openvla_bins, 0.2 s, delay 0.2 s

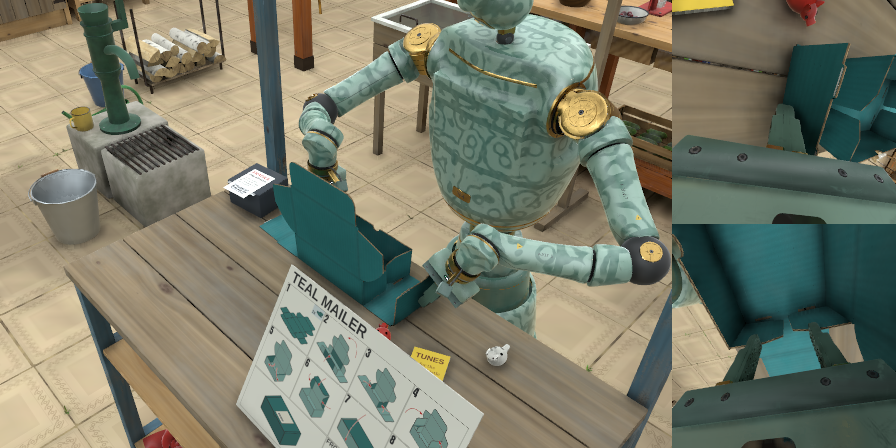R -33 -18 1530, -2 80 60, -73 40 -55, 61. L 193 164 1372, -45 57 69, -58 -77 26, 0. Base. Camera 1001, -1 -80 -61

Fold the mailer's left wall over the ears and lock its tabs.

128 128 128 128 128 128 145 125 117 124 141 122 139 0 128 128 128
